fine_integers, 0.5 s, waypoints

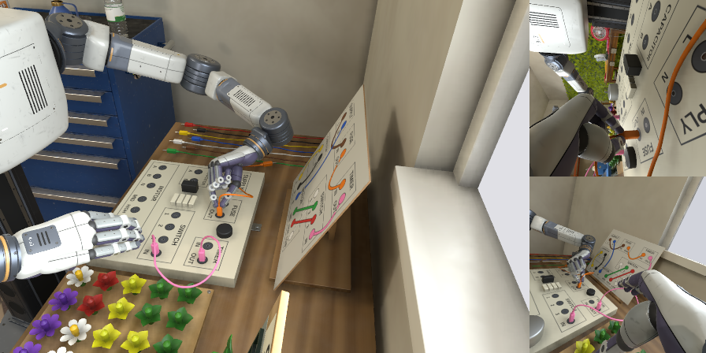R 462 -207 188, 4 56 -82, 67 60 44, 96, tips 15 -12 123, 21 106 124, 4 106 125, -13 107 122, -28 104 102. L 530 86 65, 14 -73 -67, 93 33 -17, 0, tips 12 -41 123, 16 -57 125, 7 -45 63, -10 -42 56, -22 -42 51. Base. Camera 850 -546 661, -26 76 -60, 94 34 2
46176,-20737,18789,-10368,-26511,-8439,9600,1494,-1206,12305,2111,10569,12423,397,10636,12531,-1253,10673,12161,-2810,10440,10220,53015,8553,6518,13347,20586,-7867,0,1219,-4112,12264,1597,-5665,12524,674,-4492,6318,-993,-4224,5618,-2205,-4202,5094,0,0,0

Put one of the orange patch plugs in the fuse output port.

46333,-20719,18738,-10370,-26495,-8421,9600,1492,-1200,12307,2112,10562,12425,393,10631,12533,-1256,10666,12164,-2811,10436,10223,52944,8994,7530,13474,20778,-7653,1615,1522,-2421,12477,1451,-6909,12565,675,-4275,6967,-987,-4065,6568,-2108,-3905,5898,1,-5,0
